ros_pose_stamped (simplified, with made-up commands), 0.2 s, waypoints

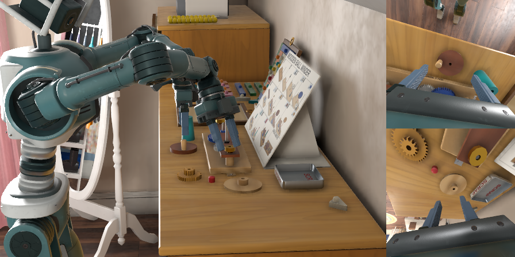R 512 -156 1139, 27 -39 -88, 82 57 0, 44. L 408 133 1108, 0 0 -100, -3 100 0, 104. Base. Camera 333 -1754 1660, 5 96 -28, 100 -6 -1
right_pose: {position: {x: 0.5120, y: -0.1556, z: 1.1387}, orientation: {x: 0.449, y: 0.860, z: -0.112, w: 0.215}}
right_gripper: {position: 0.0438}
left_pose: {position: {x: 0.4076, y: 0.1332, z: 1.1077}, orientation: {x: -0.014, y: 1.000, z: 0.002, w: 0.002}}
left_gripper: {position: 0.1036}
base: {forward: 0.0000, left: 0.0000, turn_left: 0.000}

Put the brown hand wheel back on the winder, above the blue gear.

right_pose: {position: {x: 0.5114, y: -0.1700, z: 1.1302}, orientation: {x: 0.272, y: 0.920, z: -0.087, w: 0.268}}
left_pose: {position: {x: 0.4056, y: 0.1321, z: 1.1007}, orientation: {x: -0.001, y: 1.000, z: 0.003, w: 0.002}}
base: {forward: -0.0002, left: 0.0002, turn_left: 0.000}
